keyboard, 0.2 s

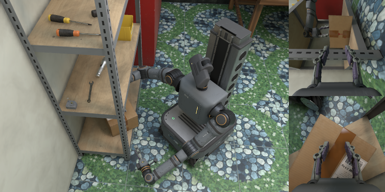R -202 1542 1092, 35 91 -24, -56 0 -83, 50. L -92 1612 824, -40 2 92, 5 100 0, 51. Camera 1812, -2 78 63, 100 2 0

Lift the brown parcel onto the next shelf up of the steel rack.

R> d8 f6 s9 e2 x1
